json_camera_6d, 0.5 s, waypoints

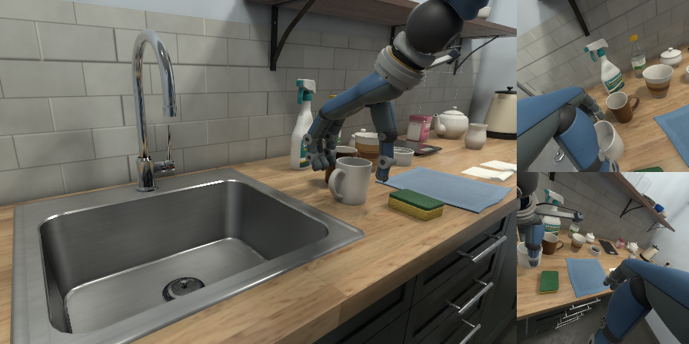R 536 -54 547, -2 95 30, 16 -30 94, 154, tips 26 -17 196, 37 167 199, 7 168 200, -22 168 194. L 219 -18 727, 6 93 37, 69 23 -68, 110, tips 27 -7 198, 37 -142 200, 7 -143 199, -22 -143 194. Camera 458, 2 -95 -30
{"right": {"position": [0.536, -0.054, 0.547], "rotation": [-0.987, -0.065, 0.145, 0.158, -0.296, 0.942], "gripper": 0.154, "thumb": [0.026, -0.017, 0.196], "index": [0.037, 0.167, 0.199], "middle": [0.007, 0.168, 0.200], "ring": [-0.022, 0.168, 0.194]}, "left": {"position": [0.219, -0.018, 0.727], "rotation": [0.719, -0.292, 0.631, 0.692, 0.227, -0.685], "gripper": 0.110, "thumb": [0.027, -0.007, 0.198], "index": [0.037, -0.142, 0.200], "middle": [0.007, -0.143, 0.199], "ring": [-0.022, -0.143, 0.194]}}

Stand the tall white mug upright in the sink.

{"right": {"position": [0.536, -0.054, 0.546], "rotation": [-0.987, -0.065, 0.144, 0.157, -0.296, 0.942], "gripper": 0.154, "thumb": [0.026, -0.017, 0.196], "index": [0.037, 0.167, 0.199], "middle": [0.007, 0.168, 0.200], "ring": [-0.022, 0.168, 0.194]}, "left": {"position": [0.220, 0.002, 0.733], "rotation": [0.721, -0.290, 0.629, 0.691, 0.230, -0.686], "gripper": 0.101, "thumb": [0.027, -0.015, 0.198], "index": [0.037, -0.138, 0.200], "middle": [0.007, -0.140, 0.199], "ring": [-0.022, -0.139, 0.194]}}
